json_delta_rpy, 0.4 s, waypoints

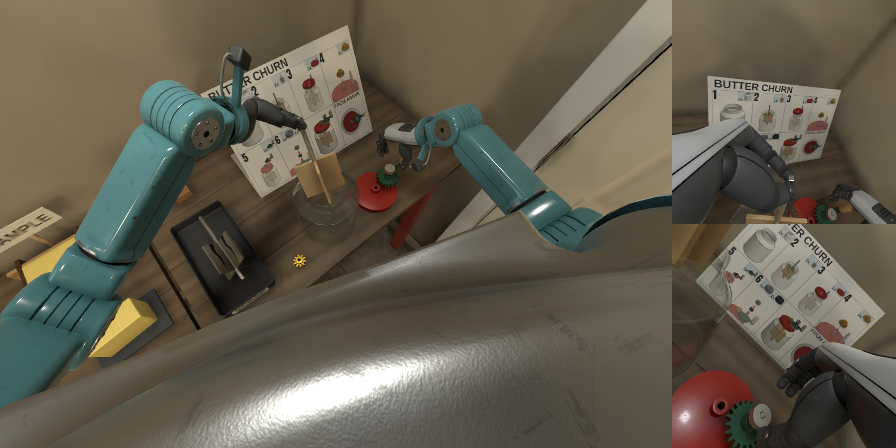R 458 -323 127, 0 0 -100, 95 32 0, 48, tips 15 15 125, 21 79 126, 4 79 126. L 467 -96 335, -8 -84 -53, -88 -20 44, 0, tips 12 -39 124, 16 -54 125, 6 -44 66. Base. Camera 80 -22 735, 39 -15 -91, -36 -93 0

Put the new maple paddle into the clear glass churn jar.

{"right": {"position": {"x": -0.2, "y": -0.2, "z": -0.1}, "grip": 0.51, "thumb": {"thumb_x": 0.1, "thumb_y": -0.2, "thumb_z": 0.0}, "index": {"index_x": 0.0, "index_y": -0.5, "index_z": 0.0}, "middle": {"middle_x": 0.0, "middle_y": 0.1, "middle_z": 0.0}}, "left": {"position": {"x": -52.3, "y": -25.3, "z": 45.3}, "rotation": {"roll": 9.6, "pitch": -24.4, "yaw": -2.1}, "thumb": {"thumb_x": 8.0, "thumb_y": -18.0, "thumb_z": -7.0}, "index": {"index_x": 4.4, "index_y": 19.8, "index_z": -8.7}, "middle": {"middle_x": 0.0, "middle_y": -1.0, "middle_z": -3.0}}, "base": {"forward": 0.0, "left": -0.1, "turn_left": 0.0}}
